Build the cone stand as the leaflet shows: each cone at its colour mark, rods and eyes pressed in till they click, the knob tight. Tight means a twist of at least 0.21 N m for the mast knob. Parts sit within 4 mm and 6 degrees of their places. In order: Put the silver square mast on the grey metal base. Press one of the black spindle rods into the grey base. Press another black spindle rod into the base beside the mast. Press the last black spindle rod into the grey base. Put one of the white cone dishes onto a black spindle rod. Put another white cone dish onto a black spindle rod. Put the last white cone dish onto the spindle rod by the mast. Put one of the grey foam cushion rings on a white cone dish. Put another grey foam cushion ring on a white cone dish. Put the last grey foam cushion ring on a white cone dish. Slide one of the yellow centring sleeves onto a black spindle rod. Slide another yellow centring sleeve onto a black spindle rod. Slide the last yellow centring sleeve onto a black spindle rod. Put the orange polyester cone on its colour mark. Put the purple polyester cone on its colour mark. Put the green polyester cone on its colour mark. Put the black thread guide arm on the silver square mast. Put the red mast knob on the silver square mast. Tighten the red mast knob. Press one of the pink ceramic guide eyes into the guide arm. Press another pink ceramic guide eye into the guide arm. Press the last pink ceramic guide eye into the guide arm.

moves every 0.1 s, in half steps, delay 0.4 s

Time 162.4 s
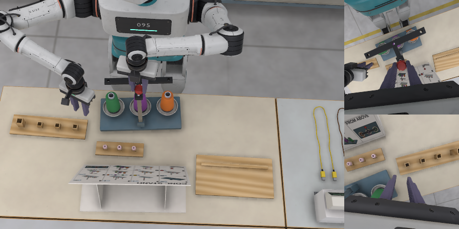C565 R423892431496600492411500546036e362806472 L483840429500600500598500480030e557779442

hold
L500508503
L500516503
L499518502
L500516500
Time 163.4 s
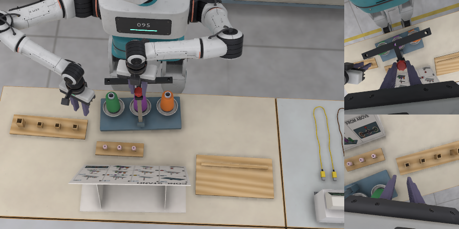C565 R423892431496600492411500546036e362806472 L483846430500600500599500483030e557781441

L500502500500592500500
L500502500499604502500
L498502499499606502500e502524488
L499502502500608500500
L499502502502608501500
L499502502502606501500
L500502500503606500500
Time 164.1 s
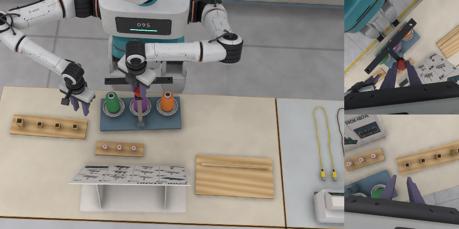C565 R423892431496600492411500546036e362806472 L483846430500600499569499427030e557786438

L499502502503606500500
L499502502503606500500e500514494
L502502501500606500500e502496501
L502502501500606500500
L500502500501606498500e498502499
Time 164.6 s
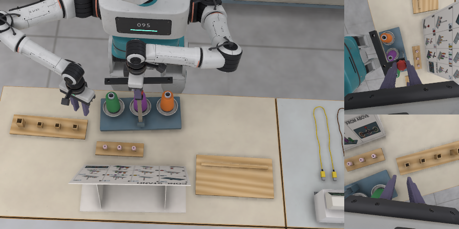C565 R423892431496600492411500546036e362806472 L482846429500600499473499404030e556794435

L500502500501606498500e499494502
L500502500500606500500
L500502500500606500500e502500501
L500502500500606500500e503496503
L500502500500606500500e501506498
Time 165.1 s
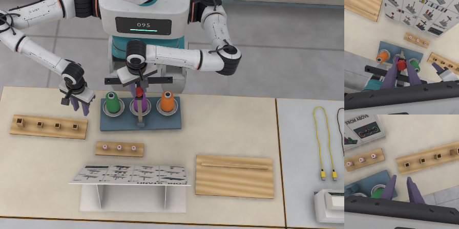C565 R423892431496600492411500546036e362805472 L482846430500600500404500473030e556794435

L499502502502606501500e503500500
L497502500502600501500
L497502500502562501500
hold
hold
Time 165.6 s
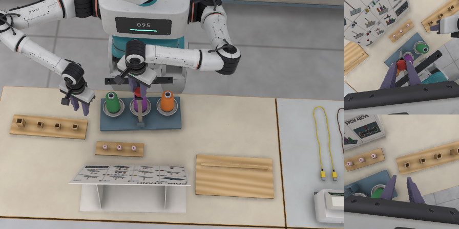C565 R423892431496600492411500546036e362806472 L483846430501600500427501568030e556794434

hold
L500502500500500503514
L500502500500500503512
hold
hold
